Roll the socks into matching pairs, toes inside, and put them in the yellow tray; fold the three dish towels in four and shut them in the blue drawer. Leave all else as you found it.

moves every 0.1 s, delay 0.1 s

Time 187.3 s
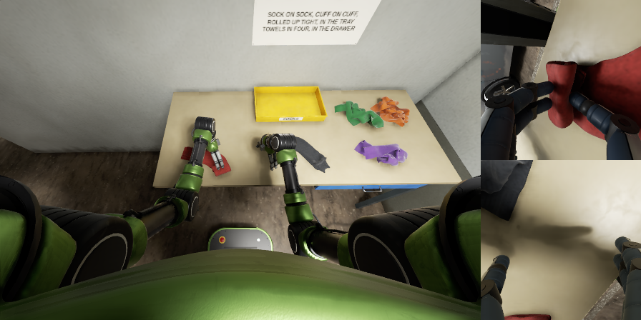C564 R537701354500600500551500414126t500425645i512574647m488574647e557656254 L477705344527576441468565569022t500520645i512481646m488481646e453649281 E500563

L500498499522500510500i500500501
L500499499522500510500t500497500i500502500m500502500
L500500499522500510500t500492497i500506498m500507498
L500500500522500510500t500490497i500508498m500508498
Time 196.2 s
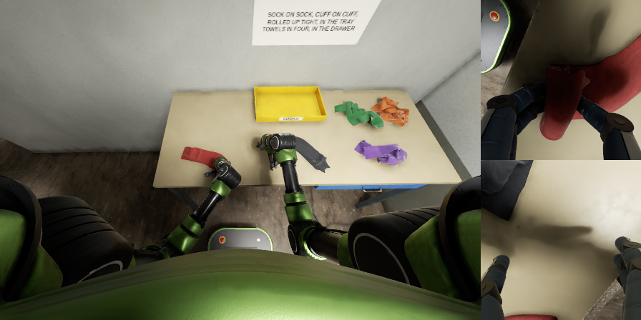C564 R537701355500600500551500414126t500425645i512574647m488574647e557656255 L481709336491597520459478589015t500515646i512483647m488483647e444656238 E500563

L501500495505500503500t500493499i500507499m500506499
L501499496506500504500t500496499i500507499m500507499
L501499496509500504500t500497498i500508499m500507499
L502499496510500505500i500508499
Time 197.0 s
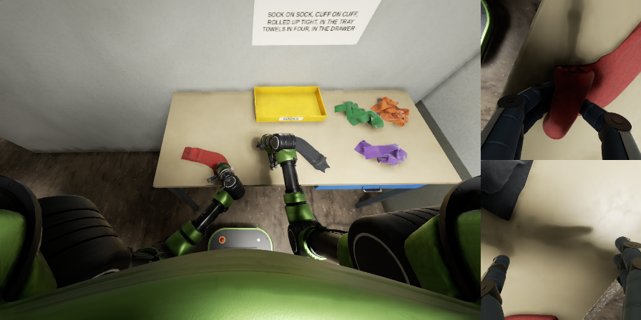C564 R537701355500600500551500414126t500425645i512574647m488574647e557656255 L481709335483592536462460583008t500516647i512491648m488489648e440656236 E500563

Lt500490496i500507497m500506497
Lt500481492i500514494m500512494
Lt500473486i500521490m500518490
L500500499500500500500t500472485i500522489m500519490
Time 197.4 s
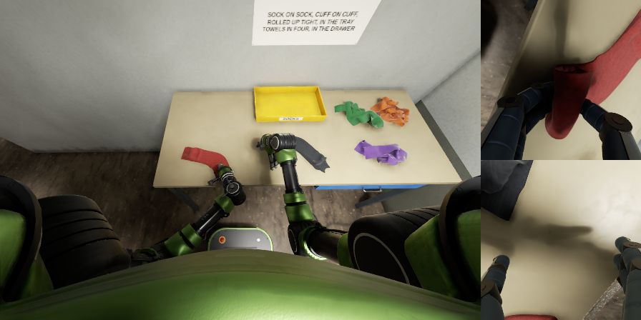C564 R537701355500600500551500414126t500425645i512574647m488574647e557656255 L481709334480588543464453580007t500516647i512491647m488491647e439656235 E500563

Li500521490
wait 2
L500498500497500499500
L500496501494500497500
L499494502490500495500
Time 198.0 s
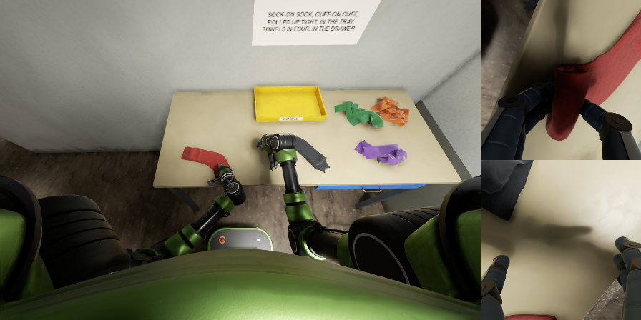C564 R537701355500600500551500414126t500425645i512574647m488574647e557656255 L481709334481589542463454581005t500515646i512492647m488492647e439656235 E500563

L498492502486500493500
L498491503483500492500
L498490504481500491500
L498490504480500491500
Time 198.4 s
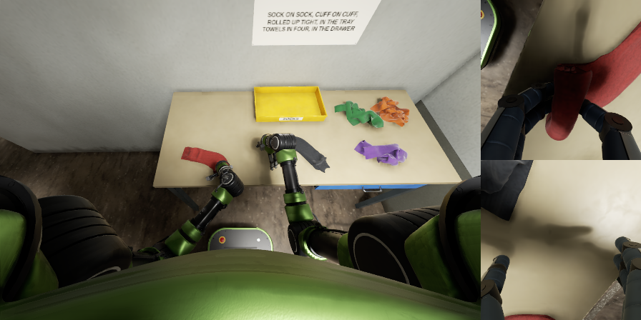C564 R537701355500600500551500414126t500425645i512574647m488574647e557656255 L481707335488596525460472587005t500514646i512491647m488492647e442656237 E500563

L498490505480499490500
L497491505479499490500
L497491505479499490500
L497492506479499490500t500474487
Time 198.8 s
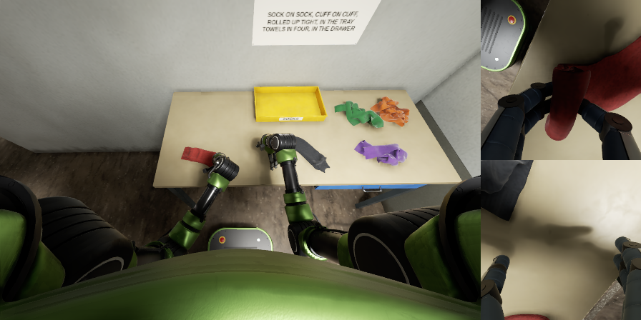C564 R537701355500600500551500414126t500425645i512574647m488574647e557656255 L481705336497600506458493590005t500513646i512491648m488491647e446656241 E500563

L497492506479499490500
L497493507479499490500
L496494507479499490500
L496495507480499490500
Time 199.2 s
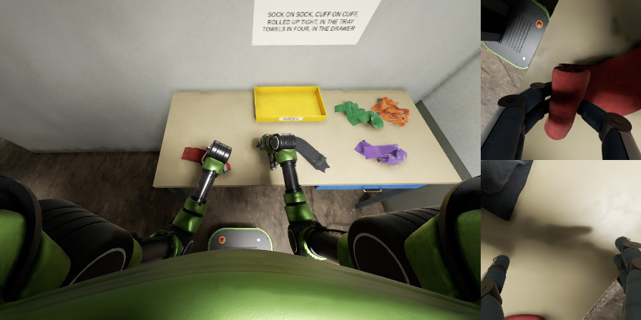C564 R537701355500600500551500414126t500425645i512574647m488574647e557656254 L480702338508598484457518589005t500513645i512490648m488490647e450656250 E500563

L496497507480499490500
L496498507480499489500
L496499508479499489500
L495499508479498489500
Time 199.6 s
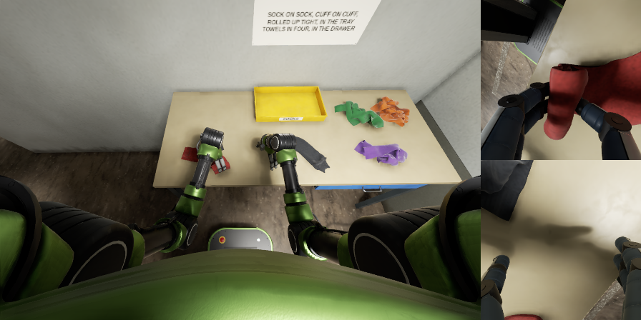C564 R537701355500600500551500414126t500425645i512574647m488574647e557656254 L479702340520590460460544580005t500512645i512489649m488490648e453654264 E500563

L495500509479498489500t500476488i500524488
L495500509480498489500
L495500509480499489500
L494501510480499489500
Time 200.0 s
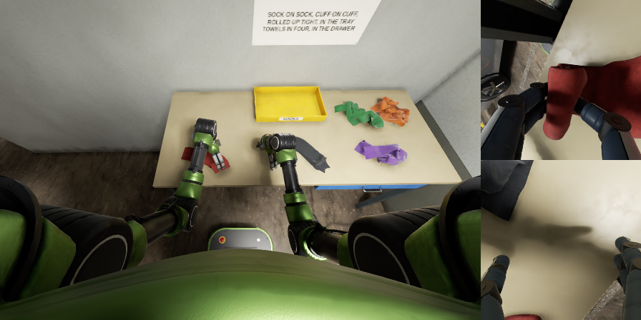C564 R537701355500600500551500414126t500425645i512574647m488574647e557656254 L478702342529578444464563569005t500511645i512489649m488489648e453652274 E500563

L494502510480498489500
L494505509482498490500
L495507508485498492500
L496509505490498495500
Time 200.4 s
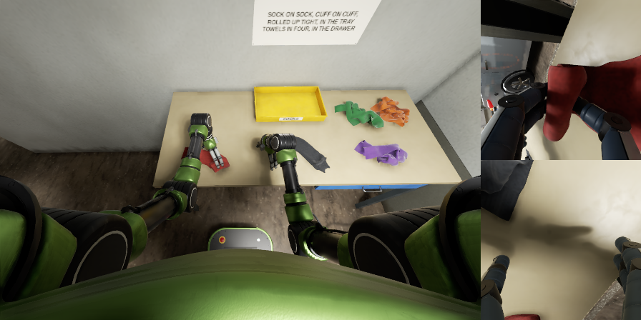C564 R537701355500600500551500414126t500425645i512574647m488574647e557656254 L477702345538561430471580553005t500511645i512489649m488489648e452646287 E500563

L498508503494499497500
hold
hold
L500501499
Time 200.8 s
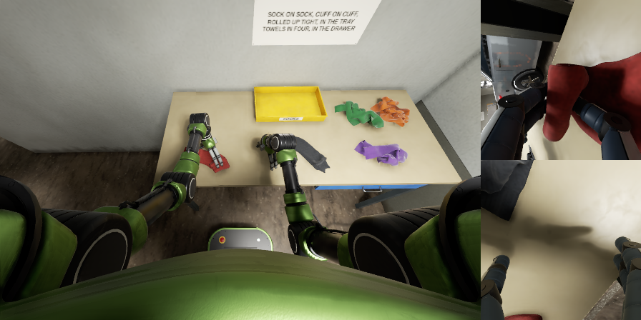C564 R537701354500600500551500414126t500425645i512574647m488574647e557656254 L476705346541554426474584547005t500511645i512489649m488489648e452642293 E500563

hold
hold
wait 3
L500500499503500502500t500481490i500520490m500518491
L500501499506501503500t500496497i500504495m500503496
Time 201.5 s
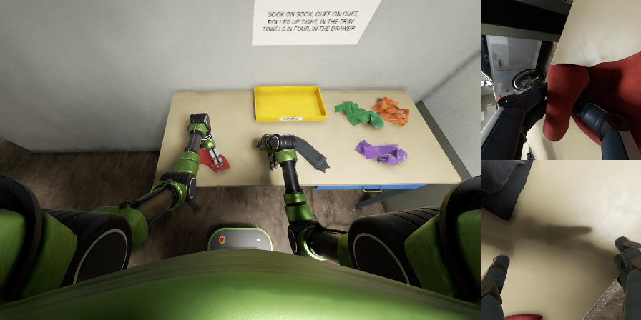C564 R537701354500600500551500414126t500425645i512574647m488574647e557656254 L476705346541554426474584547005t500511645i512489649m488489648e452642294 E500563

L500501499509501505500t500514501i500486498m500486499
L500501499511501506500t500521501i500480498m500482499
L500501499513501507500t500522501i500479499m500480499
L500501499515502508500t500513500i500488500m500488500
